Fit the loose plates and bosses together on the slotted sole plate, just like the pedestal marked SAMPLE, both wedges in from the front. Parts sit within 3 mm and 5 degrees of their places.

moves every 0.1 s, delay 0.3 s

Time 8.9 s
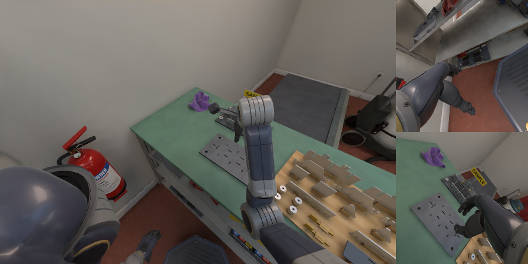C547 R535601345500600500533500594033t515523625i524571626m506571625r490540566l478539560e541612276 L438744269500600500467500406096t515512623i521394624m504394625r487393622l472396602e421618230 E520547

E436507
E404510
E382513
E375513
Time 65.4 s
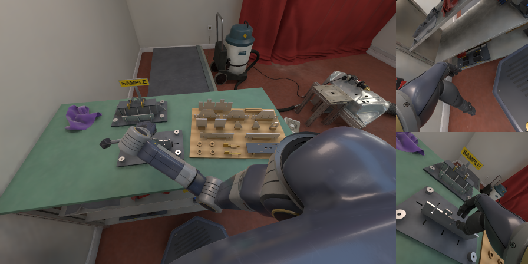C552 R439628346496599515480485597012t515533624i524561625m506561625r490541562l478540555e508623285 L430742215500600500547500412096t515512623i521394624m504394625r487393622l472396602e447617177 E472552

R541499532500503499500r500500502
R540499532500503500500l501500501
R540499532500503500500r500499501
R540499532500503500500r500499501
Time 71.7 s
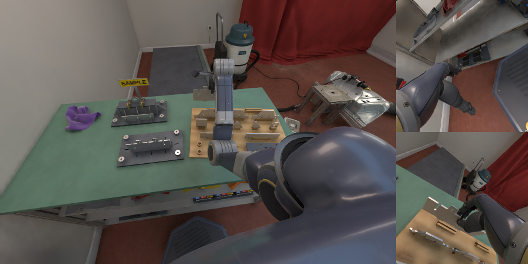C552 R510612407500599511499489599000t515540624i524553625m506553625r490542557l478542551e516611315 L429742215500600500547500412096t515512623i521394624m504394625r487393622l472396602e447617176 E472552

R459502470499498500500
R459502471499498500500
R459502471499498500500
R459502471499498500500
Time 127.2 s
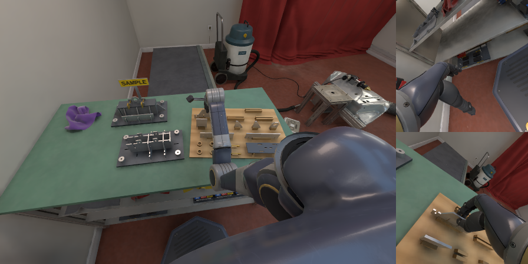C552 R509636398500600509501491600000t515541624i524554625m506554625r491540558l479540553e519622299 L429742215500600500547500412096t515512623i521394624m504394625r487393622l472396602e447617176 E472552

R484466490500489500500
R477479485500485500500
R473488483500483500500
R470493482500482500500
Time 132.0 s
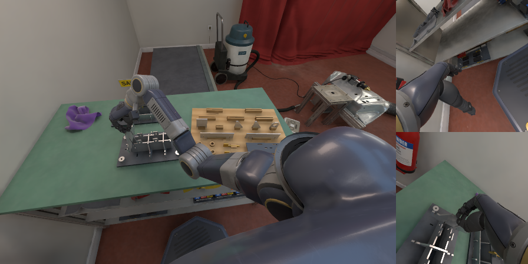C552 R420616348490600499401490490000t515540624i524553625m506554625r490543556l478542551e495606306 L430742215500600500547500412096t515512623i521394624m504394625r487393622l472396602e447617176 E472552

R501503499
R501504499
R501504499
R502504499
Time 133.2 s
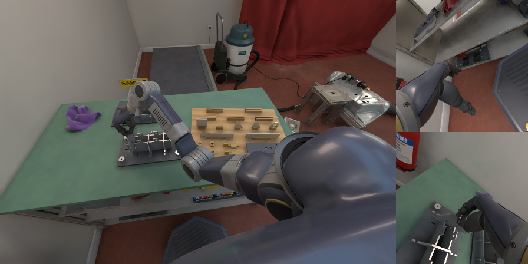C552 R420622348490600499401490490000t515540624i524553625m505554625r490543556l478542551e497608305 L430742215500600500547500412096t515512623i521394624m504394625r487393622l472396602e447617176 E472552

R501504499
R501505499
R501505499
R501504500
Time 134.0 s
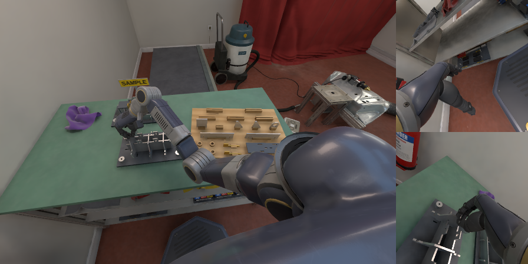C552 R420628348490600499401490490000t515540624i524553625m505554625r490543556l478542551e498610304 L430742215500600500547500412096t515512623i521394624m504394625r487393622l472396602e447617176 E472552

R501504500
R501504500
R501504499
R501505499
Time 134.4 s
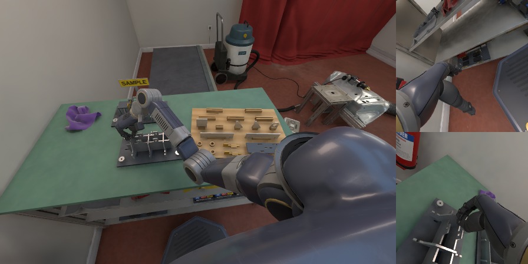C552 R420630348490600499401490490000t515540624i524553625m505554625r490543556l478542551e499610303 L430742215500600500547500412096t515512623i521394624m504394625r487393622l472396602e447617176 E472552

R501504499
R501504500
R501504500
R501504499
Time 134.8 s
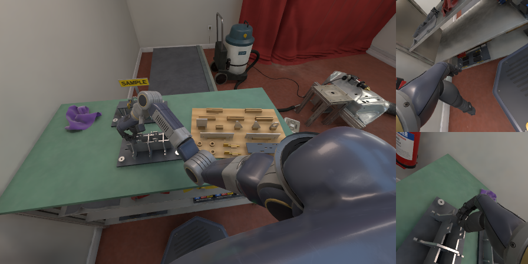C552 R420633348490600499401490490000t515540624i524553625m505554625r490543556l478542551e499611303 L430742215500600500547500412096t515512623i521394624m504394625r487393622l472396602e447617176 E472552

R501504499
R501504499t503521491i497486494m500489494
R501504500
hold
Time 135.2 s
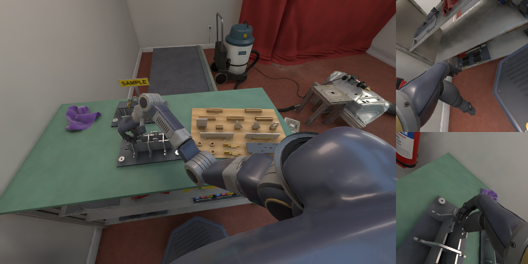C552 R420635348490600499401490490000t515540624i524553625m505554625r490543556l478542551e500612302 L430742215500600500547500412096t515512623i521394624m504394625r487393622l472396602e447617176 E472552

hold
R501501499t502517494i496490496m499492496
Rt501506498i498497499m500497499
Rt500499500i500501500m500501500
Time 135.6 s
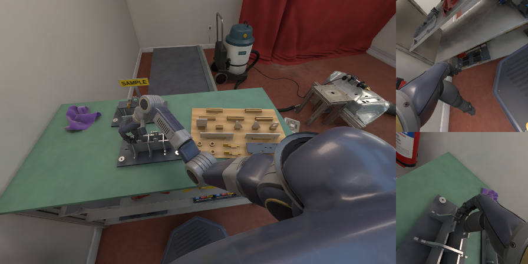C552 R420636348490599499401490490000t515540624i526552625m506554625r490543556l478542551e500612302 L430742215500600500547500412096t515512623i521394624m504394625r487393622l472396602e447617177 E472552

Rt500498500i500502500m500502500
Rt500497500i501503500m500503500
Rt500496500i501504500m500504500
Rt500494500i499507500m500505500r500500503l500499504
Rt500496500i499506500m500504500r500499504l500499503
Ri498505500m500503500r500498507l501498506
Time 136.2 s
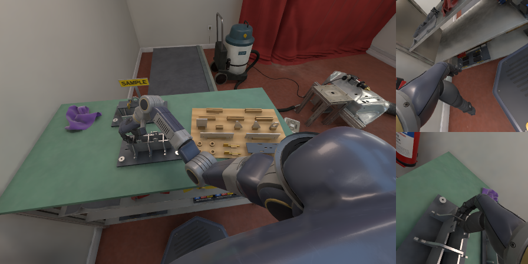C552 R420637348490600499401490490004t515536624i526555625m506557625r490543556l478542551e500612302 L430742215500600500547500412096t515512623i521394624m504394625r487393622l472396602e447617176 E472552

Ri499501500r500499504l500500503
R502496500i499500500r500501504l500500503
R503480501r500500502l500500502
R506464502500501500500r500500502
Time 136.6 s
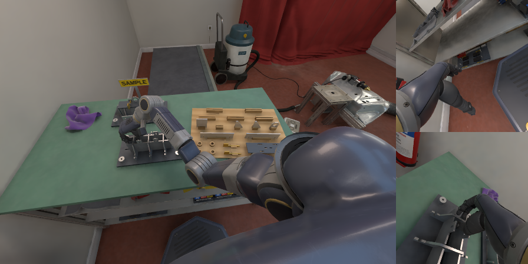C552 R420637348490600499401490490015t515532624i525562625m506561625r490541561l478540556e500612302 L430742215500600500547500412096t515512623i521394624m504394625r487393622l472396602e447617177 E472552

R514465505500506500500
R523476508500512500500r500499501l501500501
R528488510500515500500r500499501
R529496511500517500500
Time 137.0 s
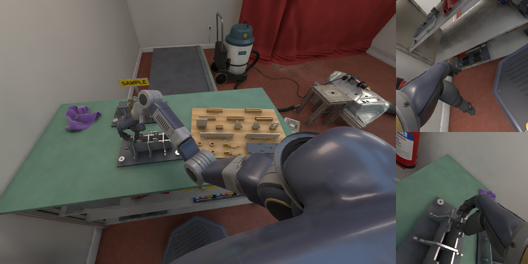C552 R421628349490600499401490490015t515532624i524562625m506562625r490541564l478540558e499610304 L430742215500600500547500412096t515512623i521394624m504394625r487393622l472396602e447617176 E472552

R530500511500518500500r500500501l500499501
R530501511500517500500e510512488
R529502511500517500500
R529502510500517500500
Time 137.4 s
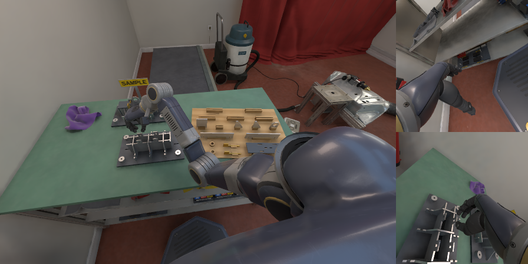C552 R432622353490599501401490512015t515532624i524562625m506562625r490540565l479540559e503614302 L430742215500600500547500412096t515512623i521394624m504394625r487393622l472396602e447617176 E472552

R529501510500518500500
R529501511500518500500
R529501511500517500500
R529502510500517500500
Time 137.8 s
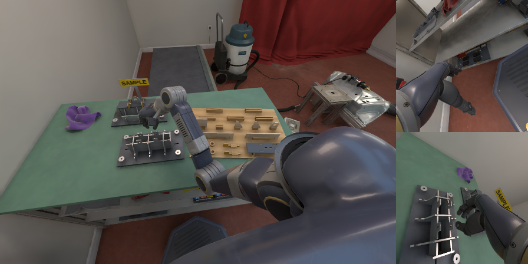C552 R445623358490599504408489538015t515532624i524562625m506562625r490541566l479539560e508619297 L430742215500600500547500412096t515512623i521394624m504394625r487393622l472396602e447617176 E472552

R529502510500517500500
R529501511501517500500
R529501511501517499500
R530502510500518499500
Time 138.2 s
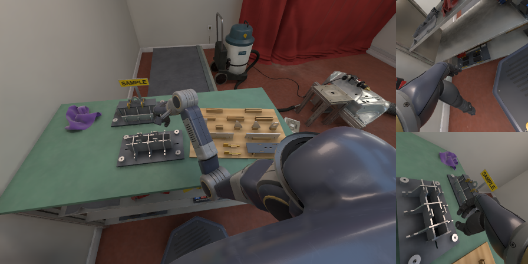C552 R459624364491599506424489565015t515532624i524562625m506562625r490541566l479539560e514623292 L430742215500600500547500412096t515512623i521394624m504394625r487393622l472396602e447617176 E472552

R529501511500518500500
R529501511500517500500
R529501510500517500500
R529502510500518500500
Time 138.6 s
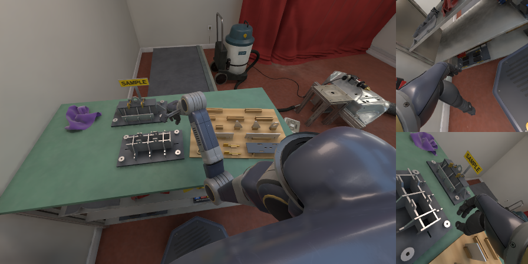C552 R472625370494599509445489583015t515532624i524562625m506562625r490541566l479539560e516625290 L429742215500600500547500412096t515512623i521394624m504394625r487393622l472396602e447617176 E472552

R529502511500518500500
R529501511501517499500
R529502510501517499500
R528504510500517500500
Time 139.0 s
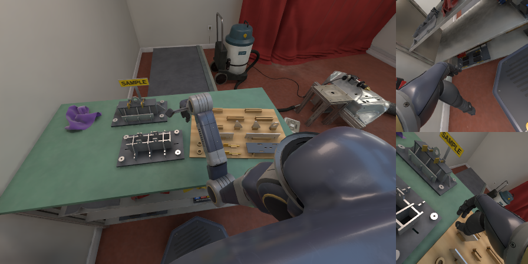C552 R485625375496599510470489595015t515532624i524562625m506562625r490541566l479539560e518625289 L429742215500600500547500412096t515512623i521394624m504394625r487393622l472396602e447617176 E472552

R524509509500514500500
R519512507500510500500
R511508503
R504502500
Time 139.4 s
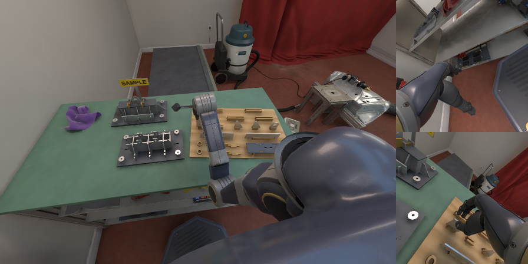C552 R496627379499599511492489599015t515532624i524562625m506562625r490541566l479539560e518626289 L429742215500600500547500412096t515512623i521394624m504394625r487393622l472396602e447617176 E472552

hold
hold
hold
hold
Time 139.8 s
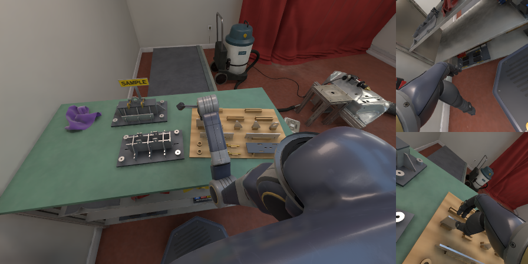C552 R501630381500599511501489599015t515532624i524562625m506562625r490541566l479539560e520626288 L429742215500600500547500412096t515512623i521394624m504394625r487393622l472396602e447617176 E472552

R500500499
hold
R500500499
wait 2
R501506499
R501512499
R501513499
R501511499
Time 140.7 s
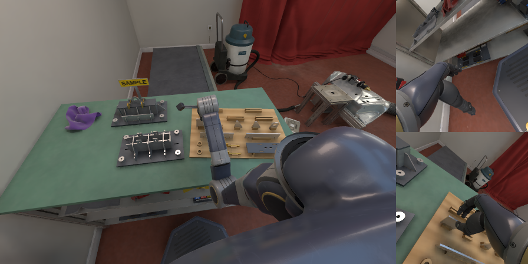C552 R501631381500599511501489599015t515532624i524562625m506562625r490541566l479539560e520626287 L429742215500600500547500412096t515512623i521394624m504394625r487393622l472396602e447617176 E472552

R501506499
hold
hold
Rt500504500i500496500m500496500
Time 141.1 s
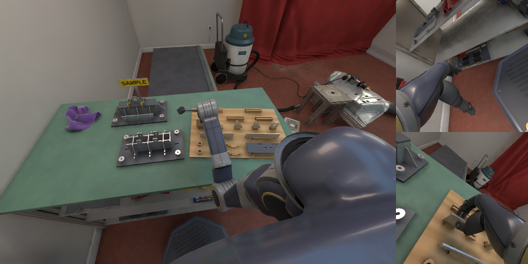C552 R501636381500599511501489599015t515532624i524562625m506562625r490541566l479539560e522627285 L429742215500600500547500412096t515512623i521394624m504394625r487393622l472396602e447617176 E472552

Rt500505500i500495500m500495500
Rt500505500i500495500m500495500
Rt500505500i500494500m500495500
Rt500504500i500495500m500495500
Rt500504500i499494500m500495500
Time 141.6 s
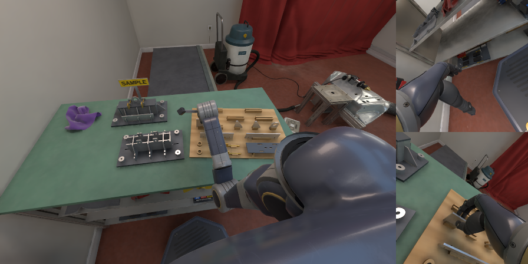C552 R501636381500599511501489599007t515535624i524558625m506558625r490541566l479539560e522627285 L429742215500600500547500412096t515512623i521394624m504394625r487393622l472396602e447617176 E472552

Rt500504499i499497499m500498499
Rt501513495i498494497m500495497r500500498l500501498
Rt502522491i497491495m499492495r500500497l501500497
Rt503523490i497489495m499491495l501501497
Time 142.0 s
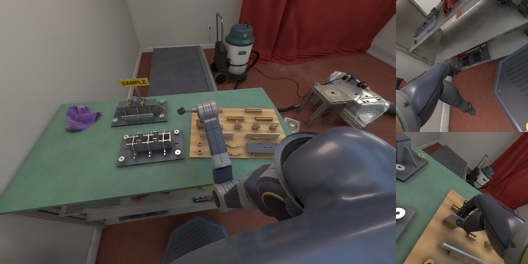C552 R501636381500599511501489599001t515538625i524554626m506554626r490541566l479539560e522627285 L429742215500600500547500412096t515512623i521394624m504394625r487393622l472396602e447617176 E472552

Ri497488495m499489494r500500497l501501497
Rr500500497
Rl500500498
Rr500500497l500500498
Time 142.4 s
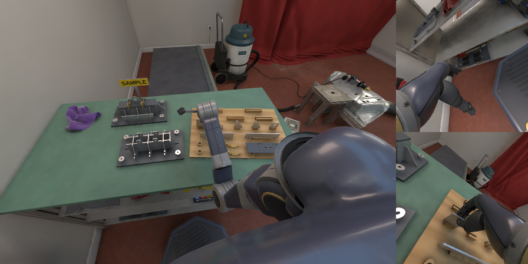C552 R501636381500599511501489599000t515540624i523554625m506554625r490540563l479539557e522627285 L429742215500600500547500412096t515512623i521394624m504394625r487393622l472396602e447617176 E472552

hold
Rr500501497l500501498
R500497499
R500486499
R500473499t502522491r499501498l500501498
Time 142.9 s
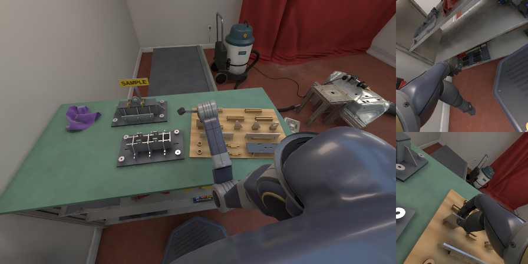C552 R501636381500599511501489599000t515540624i523554625m506554625r490541559l479540553e522627285 L429742215500600500547500412096t515512623i521394624m504394625r487393622l472396602e447617176 E472552

R499462499
R496457497500499500500
R488462494500493500500
R479472491499487500500
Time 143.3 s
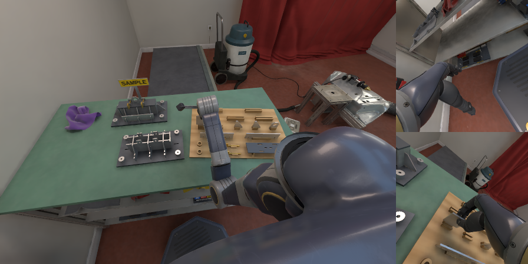C552 R500626381500599511501489599000t515540624i523554625m506554625r490542556l478542551e518625290 L429742215500600500547500412096t515512623i521394624m504394625r487393622l472396602e447617176 E472552

R473483489499484500500e489493506
R469491488500483500500e491496500
R468495487500483500500
R468496486500482500500
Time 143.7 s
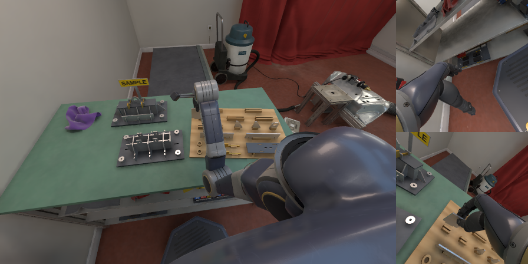C552 R494614378498599511488489599000t515540624i523554625m506554625r490542556l478542551e514622296 L429742215500600500547500412096t515512623i521394624m504394625r487393622l472396602e447617176 E472552

R468497487500482500500
R467497487499483500500
R468496487499483501500
R468496487500483501500
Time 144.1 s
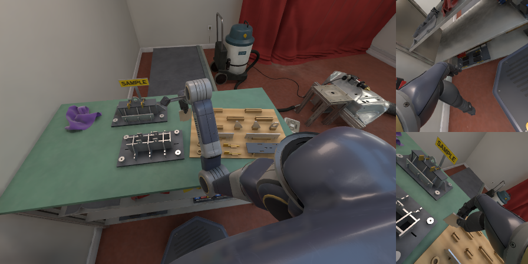C552 R477612372496599510458489590000t515540624i523554625m506554625r490542556l478542551e510620296 L430742215500600500547500412096t515512623i521394624m504394625r487393622l472396602e447617177 E472552

R468497487500483500500
R468497487500483500500
R468496487500483500500
R468496487500483500500
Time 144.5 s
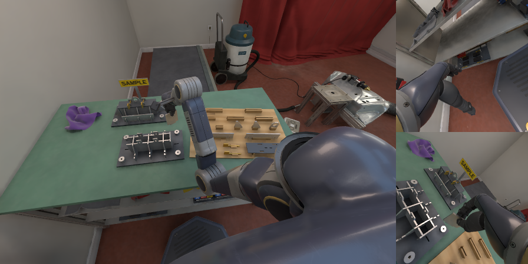C552 R464611367494600508438490578000t515540624i523554625m506554625r490542556l478542551e508619297 L430742215500600500547500412096t515512623i521394624m504394625r487393622l472396602e447617177 E472552

R468496488500483501500
R469497488500483501500
R469496487500483500500
R468496487500483500500
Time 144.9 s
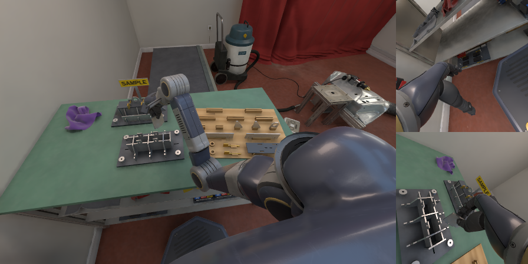C552 R449610361493600506420491559000t515540624i523554625m506554625r490542556l478542551e504616299 L430742215500600500547500412096t515512623i521394624m504394625r487393622l472396602e447617177 E472552

R468496487500483500500
R468497487500483500500
R468497487500483501500i498489496r500501500
R468497487499483501500
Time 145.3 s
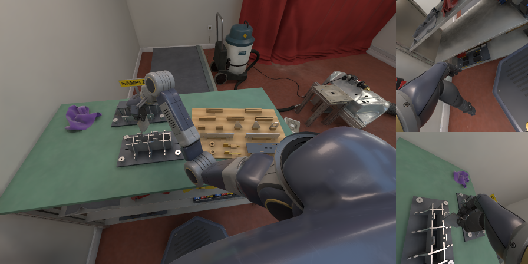C552 R432609355492600503406492533000t515540624i523554625m506554625r490542556l478542551e498610303 L430742215500600500547500412096t515512623i521394624m504394625r487393622l472396602e447617177 E472552

R469500488500483500500
R471506489500483500500
R478517491500484501500
R486528494500486501500
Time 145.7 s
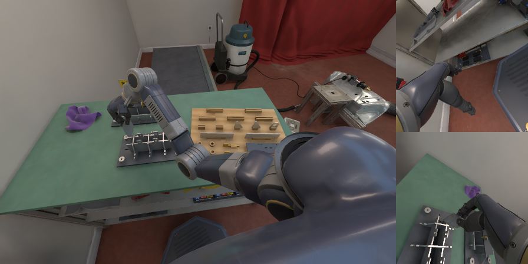C552 R417609350492600500401492507000t515540624i523554626m506554625r490543556l478542551e492603306 L430742215500600500547500412096t515512623i521394624m504394625r487393622l472396602e447617177 E472552

R494537497500491501500
R499541499
R502537499
R502527499
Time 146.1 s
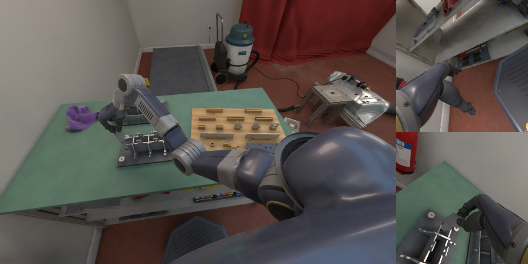C552 R410618347492600498401492487000t515540624i523554626m506554625r490543556l478542551e490600307 L430742215500600500547500412096t515512623i521394624m504394625r487393622l472396602e447617177 E472552

R502514499
hold
hold
R501499500
